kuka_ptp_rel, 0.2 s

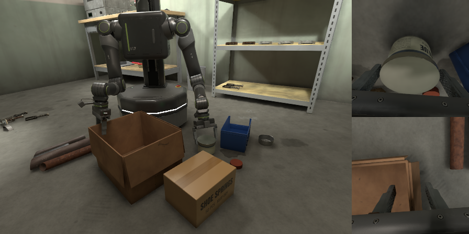R joints 20 -9 84 -15 -97 48, 529 -167 196, 13 -12 -98, -69 -73 0, 56. L joints -6 16 86 9 -62 -160, 413 371 72, 32 12 -94, -35 94 0, 110. Torso joints 170. Camera 1341 294 616, -91 -9 -39, -8 100 -4

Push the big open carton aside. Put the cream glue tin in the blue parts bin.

R: PTP_REL {A1 -0.12, A2 0.09, A3 0.17, A4 0.17, A5 0.26, A6 0.01}
R: GRIP(16.1)
L: PTP_REL {A1 0.67, A2 0.24, A3 -0.75, A4 0.26, A5 0.08, A6 -0.05}
